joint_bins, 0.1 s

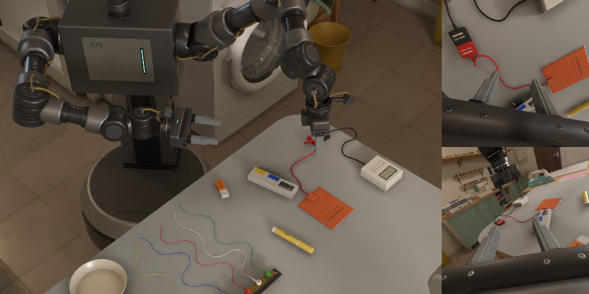R joints 96 -8 -105 92 11 -12 -76, 433 331 118, 5 100 -6, 99 -5 -13, 58. L joints -19 138 -4 88 -58 42 25, 443 616 100, 5 5 -100, 99 11 6, 55. Torso joints 498. Camera 1789 487 1402, -71 -7 -70, -8 100 -2

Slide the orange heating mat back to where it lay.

128 128 128 128 128 128 128 135 117 130 139 120 127 124 102 128 128
